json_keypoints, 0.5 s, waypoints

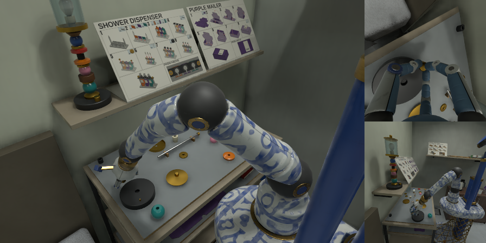R 553 267 86, 54 1 -84, 47 -83 29, 11, tips 0 -16 146, 6 4 142, -14 10 146. Base. Camera -98 485 734, 65 -54 -54, -66 -75 -5
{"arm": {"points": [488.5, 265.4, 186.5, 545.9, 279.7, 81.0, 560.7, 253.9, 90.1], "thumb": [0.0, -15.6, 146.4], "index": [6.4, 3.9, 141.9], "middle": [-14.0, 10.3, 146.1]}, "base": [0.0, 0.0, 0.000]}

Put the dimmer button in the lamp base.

{"arm": {"points": [377.5, 253.0, 192.1, 439.7, 253.6, 89.0, 447.2, 236.1, 95.4], "thumb": [0.0, -8.4, 143.2], "index": [6.2, 3.8, 141.7], "middle": [-8.0, 0.3, 142.1]}, "base": [-0.2, 0.1, 0.001]}
